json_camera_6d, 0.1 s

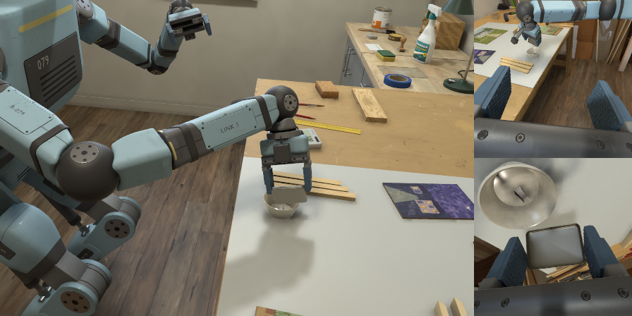R 110 59 895, 12 99 10, 96 -9 -28, 69. L -132 -356 1200, 25 61 -75, -95 28 -9, 94. Camera 1495, 5 -86 -51
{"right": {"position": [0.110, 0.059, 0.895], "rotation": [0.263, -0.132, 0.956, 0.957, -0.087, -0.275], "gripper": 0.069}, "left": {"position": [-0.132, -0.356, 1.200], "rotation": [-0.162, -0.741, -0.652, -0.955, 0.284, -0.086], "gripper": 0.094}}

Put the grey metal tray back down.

{"right": {"position": [0.113, 0.063, 0.885], "rotation": [0.380, -0.225, 0.897, 0.911, -0.076, -0.405], "gripper": 0.059}, "left": {"position": [-0.132, -0.356, 1.201], "rotation": [-0.162, -0.741, -0.651, -0.955, 0.284, -0.086], "gripper": 0.094}}
